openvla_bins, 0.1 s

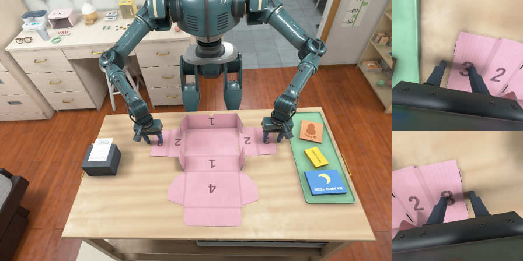R -186 48 1085, 16 63 76, -99 8 15, 50. L 326 37 1036, 2 63 78, -100 -1 4, 50. Base. Camera 867, -9 -63 -77

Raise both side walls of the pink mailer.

132 128 126 128 128 128 115 123 128 127 128 128 128 117 128 128 128
